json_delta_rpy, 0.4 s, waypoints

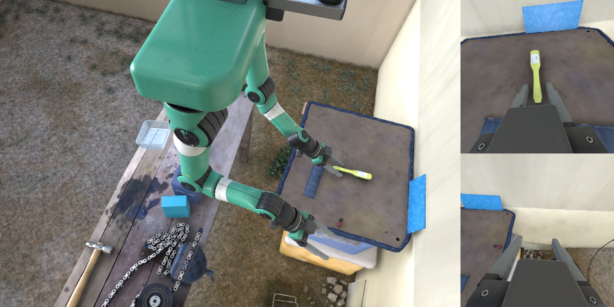R 390 -246 807, 81 -7 -59, -9 -100 -1, 63. L 430 128 638, 81 -1 -59, -1 -100 0, 38. Base. Camera 182 -573 1788, -15 48 -86, 96 29 0

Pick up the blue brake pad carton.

{"left": {"position": {"x": -8.1, "y": 0.7, "z": 25.8}}, "base": {"forward": -0.2, "left": 0.0, "turn_left": 0.0}}
